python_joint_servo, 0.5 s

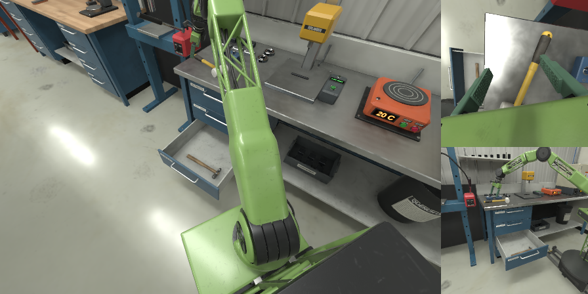R joints 13 53 64 15 46 -73, 1128 -190 707, 34 12 -93, 75 -64 19, 97. Torso joints 653. Base. Camera 7 163 1256, 54 -26 -80, -43 -90 0
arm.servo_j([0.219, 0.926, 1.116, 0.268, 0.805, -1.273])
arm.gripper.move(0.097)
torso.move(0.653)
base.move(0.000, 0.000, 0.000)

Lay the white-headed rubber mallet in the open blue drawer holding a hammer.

arm.servo_j([0.240, 1.001, 0.979, 0.246, 0.844, -0.905])
arm.gripper.move(0.070)
